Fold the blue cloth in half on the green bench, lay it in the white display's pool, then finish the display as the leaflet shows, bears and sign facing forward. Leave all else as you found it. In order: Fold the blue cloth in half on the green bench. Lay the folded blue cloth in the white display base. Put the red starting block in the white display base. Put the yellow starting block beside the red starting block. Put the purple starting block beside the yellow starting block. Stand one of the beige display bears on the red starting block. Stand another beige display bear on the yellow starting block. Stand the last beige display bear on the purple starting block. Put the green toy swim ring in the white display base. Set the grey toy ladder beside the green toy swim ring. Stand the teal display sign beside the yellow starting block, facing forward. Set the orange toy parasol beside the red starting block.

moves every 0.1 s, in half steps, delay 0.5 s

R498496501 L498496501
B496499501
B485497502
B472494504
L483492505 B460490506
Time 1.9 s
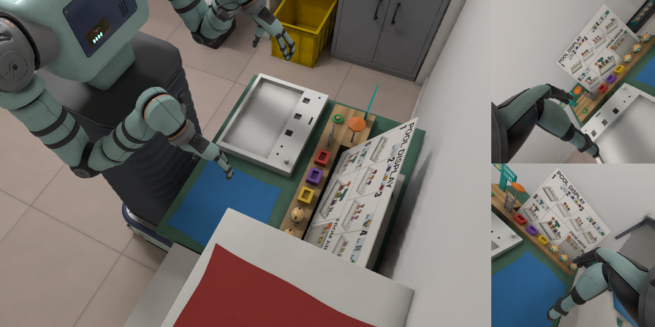C559 R465706371500600500586500450081t513490603i518589604m503590605e386707380 L504689447500600500414500550081t513510603i518411604m503410605e456705490

B450488508
B444487509
B443487509
B446488509
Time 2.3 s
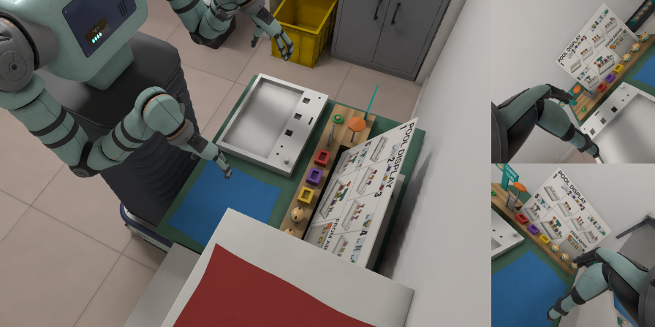C559 R464707372499600500587501450081t513490603i518589604m503590605e383707381 L503690447499600500413499550081t513510603i518411604m503410605e453705490

B453489508
B463491506
B475494504
B489497501
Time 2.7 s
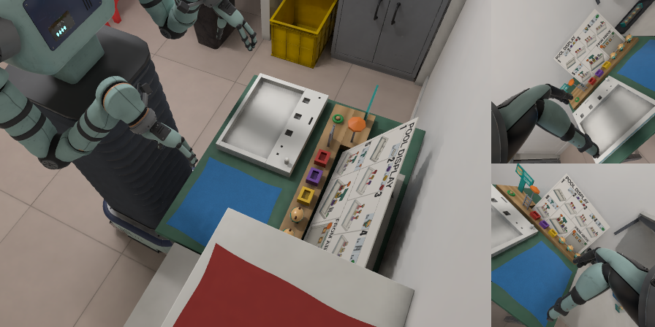C559 R439706382500600500588500452081t513490603i518589604m503590605e364707387 L476689458500600500412500548081t513510603i518411604m503410605e431705498

hold
hold
hold
hold
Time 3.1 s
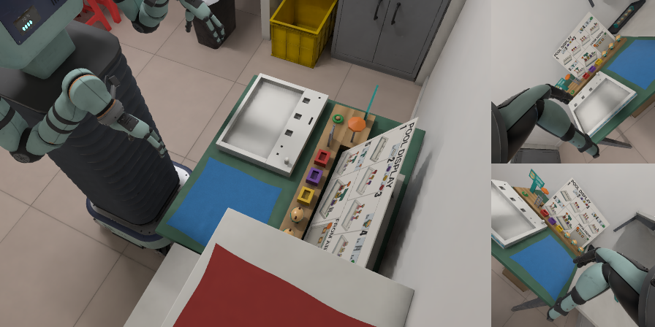C559 R422706388500600500589500454081t513490603i518589604m503590605e345707392 L457688466500600500411500546081t513510603i518411604m503410605e410705505

hold
hold
hold
hold
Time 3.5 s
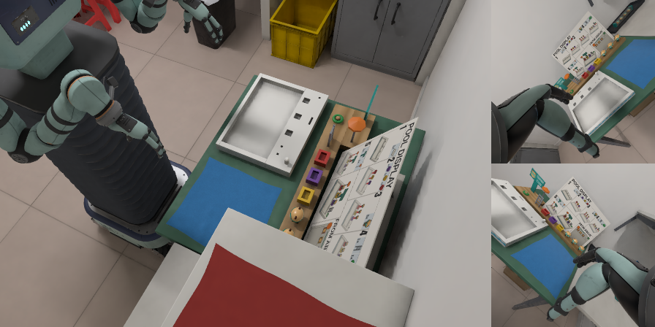C559 R422706388500600500589500454081t513490603i518589604m503590605e343707392 L457689465500600500411500546081t513510603i518411604m503410605e407705506

hold
R514500483t500502501i500498501m500498500e507494471 L508508468t500498501i500502501m500502500e525490522
R526502465t500507501i500493501m500492500e513484438 L516518436t500493501i500507501m500508500e543484525
R532506454t500511501i500489501m500488500e515478428 L521524417t500489501i500511501m500512500e542482502
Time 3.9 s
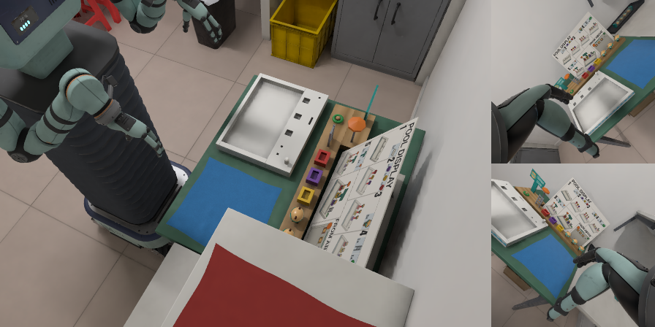C559 R421706388500600500589500454081t513490603i518589604m503590605e342707393 L456689466500600500411500546081t513510603i518411604m503410605e407705506

R538506447t500512500i500488500m500488500e518478440 L523528405t500488500i500512500m500512500
R539506444501502497500t500511500i500490500m500489500e519478453 L525528400497502499500t500489500i500510500m500511500
R540506446t500509501i500495501m500497500e519478459 L526528402t500491501i500505501m500503500
R539506449t500503500i500499500m500499500 L524528405t500497500i500502500m500501500
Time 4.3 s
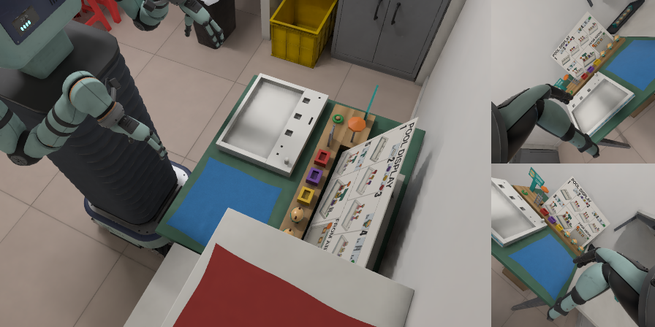C559 R424706386500600500589500454081t513491604i518588605m503589605e343706390 L458691461500600500411500546081t513509604i518412605m503411605e409704508

R539504449t500505500i500498500m500499500 L524528403t500494500i500502500m500501500e544464461
R541504448t501516498i500490499m500494499 L526528402497502497500t501484498i500510499m500506499e551456463
R541506448499502498500t500500499i500500499m500498500 L526528404t499500500i500501500m500503500e544454455
R541508448t500496500i500501500m500499500 L526528404497502499500t500504500e543448449
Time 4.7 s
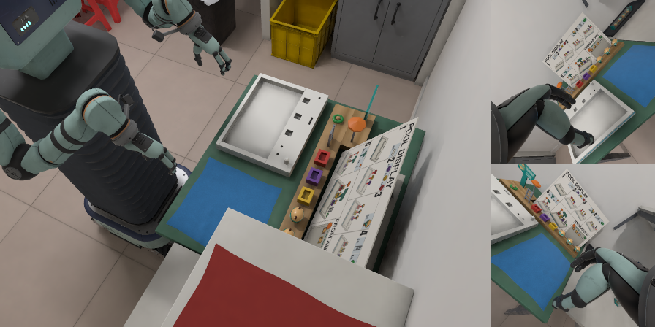C559 R433709374500600500588500453058t513504604i518574605m503575605e348701377 L464698440499600501411499546058t513496604i518426605m504425605e418700504

R539506449i500504500 L524528405i500496500e544438444
R535504455 L522524414e534440442
R527502462 L519518429t500502500e515452444
R518502475 L513510453e503470457
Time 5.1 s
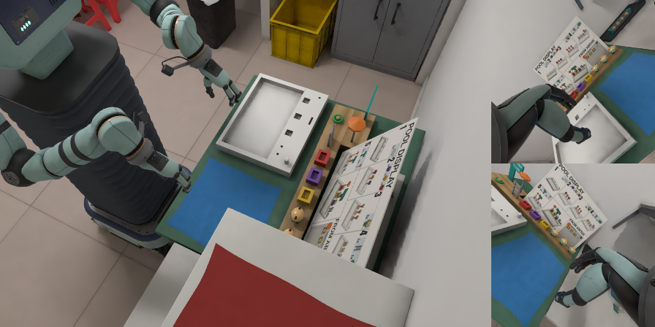C559 R443711362500600500588500453044t513514604i518568605m503572605e353696369 L470705418500600501412500547043t513486604i518432605m504428605e427692495

R510498487 L506502473
R504496498
L500496500
hold
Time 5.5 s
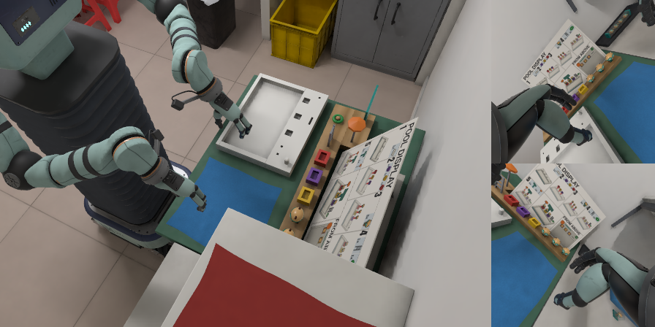C559 R452713351500600500588500453052t513507605i518572605m503572605e359690364 L476712398500600501412499547051t513493605i518429605m504428605e436679482

L499498503499500498500
hold
hold
hold
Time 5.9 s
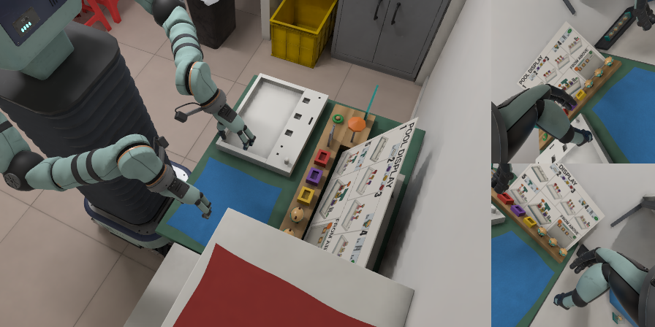C559 R454713348500600500588500453052t513507605i518572605m503572605e361688363 L478713392500600500412500548052t513493605i518429605m504428605e436675476

hold
L497494503
R497494503
L497494503
L497496503
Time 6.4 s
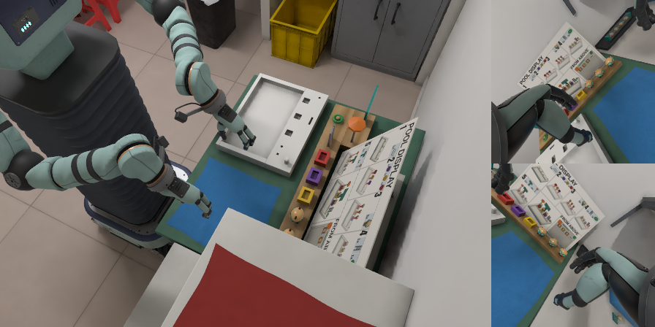C559 R454713348501600500588500453052t513507605i518572605m503572605e361688363 L478713392501600500412501548052t513493605i518429605m504428605e436675476

R499496503
hold
R499498503 L499498503
R499506503e502510506 L499506503e493512494
R497518503e504526509 L499518503e486532493
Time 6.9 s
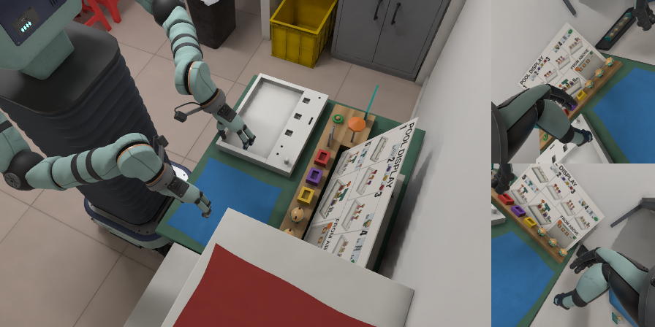C559 R454713348501600500588499453052t513507605i518572605m503572605e361688363 L478713393501600500412501548052t513493605i518429605m504428605e436675476

R497530503e506540508 L499530503e485550491
R499540503e506548508 L498540501500500500500e485558491
R500548500e506552508 L498548501e485560491
R500546500e506550508 L499546503500500500500e488558492
R499538503e505548507 L499538503e491554493
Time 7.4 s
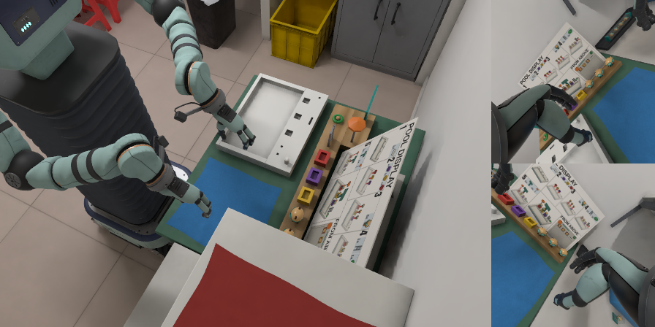C559 R454714348501600500588499453052t513507605i518572605m503572605e361689363 L478714393501600500412501548052t513493605i518429605m504428605e435676476

R497534503e506546504 L498536501e492550492
R497536503e506546504 L497538503500500500500e495550493
R499534503e508546503 L497534503e495550493
R499534503e508546503 L499534503e494550492
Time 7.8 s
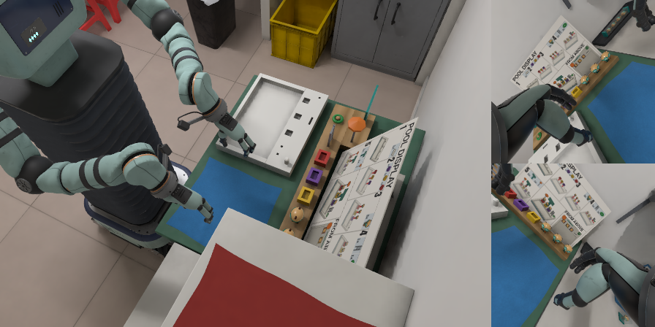C559 R454723348501600500588500453052t513507605i518572605m503572605e361699365 L478723393500600500412500548052t513493605i518429605m504428605e432689474

R499536503e508546503 L498536501e494550492
R498536501e508546503 L498536501e494550492
R498536501e508546503 L499536503e492552491
R499534503e511546504 L499534503e492552491
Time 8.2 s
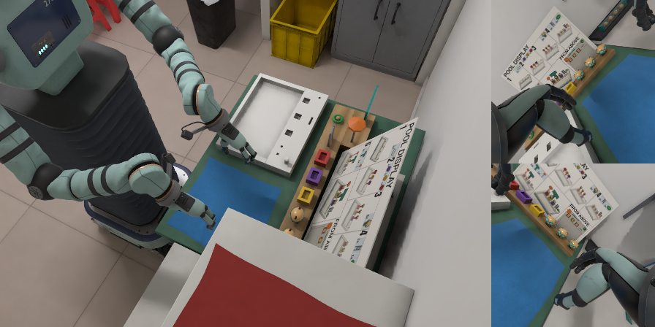C559 R454733348501600500588500453052t513507605i518572605m503572605e362710367 L478733393500600500412500548052t513493605i518429605m504428605e430701473

R499532503e511548504 L499534503e493552490
R499534503e511550506 L498534501e490554487
R499534503e512552508 L498534501e487554484
R499528503e515550509 L499528503e484554483
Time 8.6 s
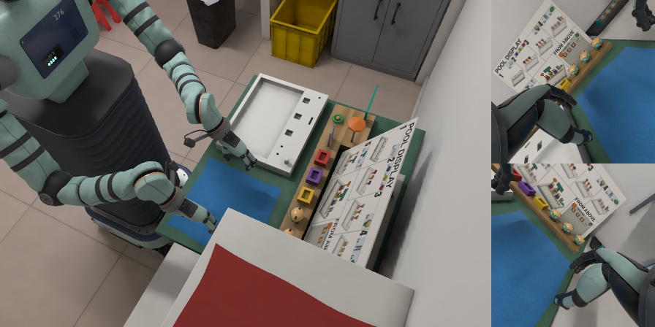C559 R454742348500600500588500453052t513507605i518572605m503572605e363721368 L478742393500600500412500548052t513493605i518429605m504428605e428713472

R498516501e515542511 L499516503e483544481
R499502503e513522510 L498502501499500498500e481522482
Re507504506
hold
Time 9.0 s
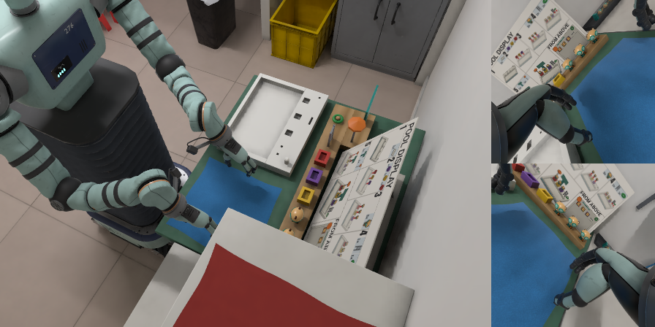C559 R454750348501600500588500453052t513507605i518572605m503572605e364732369 L478751393500600500412500548052t513493605i518429605m504428605e426725469

L497500503
hold
hold
R500510500 L498512501e509498507
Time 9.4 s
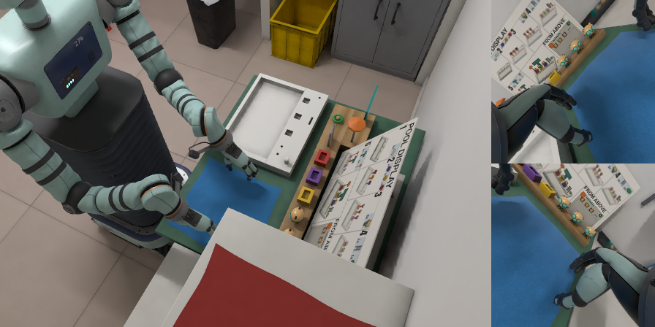C559 R454755348501600500588499453052t513507605i518572605m503572605e367741371 L478755393500600499412500548052t513493605i518429605m504428605e422735465

R497524499 L498524501e518500516
R497528499 L499528503e520500517
R498526501 L499528503e517500514
R498520501 L499520503e515498511
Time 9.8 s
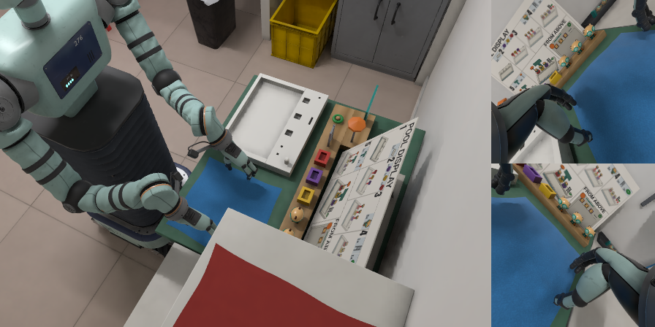C559 R454755349501600500588499453052t513507605i518572605m503572605e367741372 L478754393501600499412501548052t513493605i518429605m504428605e421734465

R499514503 L499512503e514498507
R499506503 L499506503e511498504
R499504503498500501500
Rm500499500
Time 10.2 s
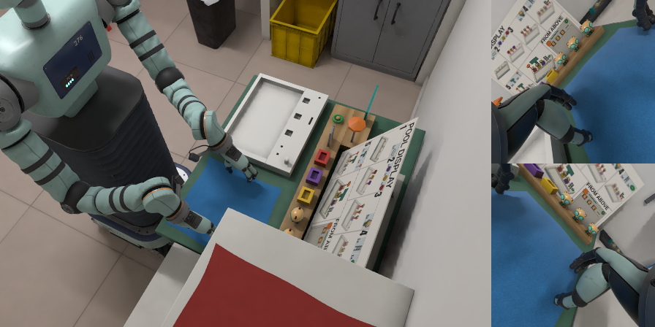C559 R454759348501600500588500453052t513507605i518572605m503572605e365742371 L477759392501600500412501548052t513493605i518429605m504428605e424735468

R499504503500500500500
Rt500502500i500498500m500498500 Lt500498500i500501500m500502500
Rt500505500i500495500m500495500 Lt500495500i500505500m500505500
Le509498505
